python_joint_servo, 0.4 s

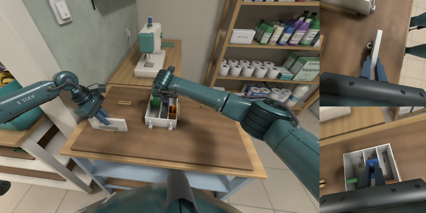R joints 74 2 -81 67 -141 76 68, 621 37 864, 59 -1 -81, -1 -100 1, 10. L joints 54 64 -58 101 -83 78 -60, 444 269 856, 0 -42 -91, -100 0 -1, 11. Torso joints 345. Base. Head 7 43. Camera 111 10 1278, 72 8 -69, 11 -99 0
right.servo_j([1.284, 0.037, -1.420, 1.170, -2.467, 1.330, 1.184])
right.gripper.move(0.010)
left.servo_j([0.946, 1.119, -1.014, 1.758, -1.454, 1.367, -1.046])
left.gripper.move(0.011)
torso.move(0.345)
base.move(0.000, 0.000, 0.000)
head.move(0.115, 0.757)

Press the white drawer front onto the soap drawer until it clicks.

right.servo_j([1.343, 0.116, -1.376, 1.332, -2.416, 1.442, 1.188])
right.gripper.move(0.013)
left.servo_j([1.048, 1.064, -0.984, 1.814, -1.442, 1.465, -0.904])
left.gripper.move(0.000)
